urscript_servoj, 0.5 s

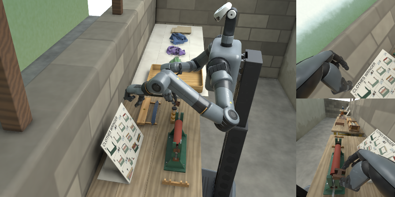R joints 29 30 -52 125 68 -78 9, 307 79 274, -47 1 -88, 20 98 -9, 11, tips 16 27 123, 25 64 124, 6 45 63, -14 43 56. L joints -27 64 52 122 90 -69 -8, 445 499 502, 26 -7 -96, -93 23 -27, 18, tips 17 -22 123, 26 -70 125, 6 -43 74, -13 -40 67. Torso joints 824. Base. Camera 68 1548 1225, 23 -81 -53, -96 -29 2
servoj([0.4980, 0.5230, -0.9128, 2.1888, 1.1916, -1.3653, 0.1651]) # right
rq_move(227) # right
set_thumb([0.016, 0.027, 0.123]) # right
set_index([0.025, 0.064, 0.124]) # right
set_middle([0.006, 0.045, 0.063]) # right
set_ring([-0.014, 0.043, 0.056]) # right
servoj([-0.4679, 1.1175, 0.9063, 2.1217, 1.5659, -1.2022, -0.1364]) # left
rq_move(206) # left
set_thumb([0.017, -0.022, 0.123]) # left
set_index([0.026, -0.070, 0.125]) # left
set_middle([0.006, -0.043, 0.074]) # left
set_ring([-0.013, -0.040, 0.067]) # left
set_torso([0.824])
set_base([0.000, 0.000, 0.0000])

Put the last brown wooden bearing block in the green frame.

servoj([0.5487, 0.4612, -0.9579, 2.1570, 1.2118, -1.3894, 0.1438]) # right
rq_move(255) # right
set_thumb([0.021, 0.044, 0.118]) # right
set_index([0.024, 0.048, 0.119]) # right
servoj([-0.4673, 1.1174, 0.9059, 2.1206, 1.5669, -1.2021, -0.1373]) # left
rq_move(205) # left
set_base([0.000, 0.000, -0.0003])
